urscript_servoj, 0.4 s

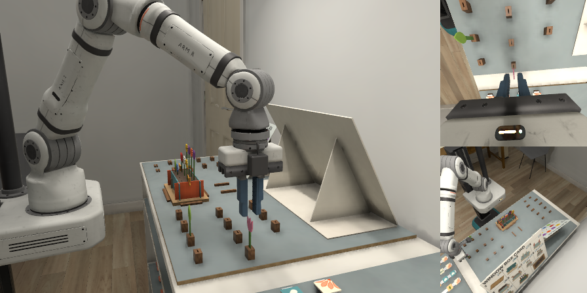R joints 50 31 92 0 57 -136, 427 -437 114, 0 0 -100, 100 -8 0, 16. Torso joints 451. Camera 161 -956 359, 36 91 -21, 93 -37 -1
servoj([0.8727, 0.5399, 1.5996, 0.0034, 1.0006, -2.3658])
rq_move(217)
set_torso([0.451])

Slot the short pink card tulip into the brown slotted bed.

servoj([0.8710, 0.5653, 1.6212, 0.0036, 0.9547, -2.3642])
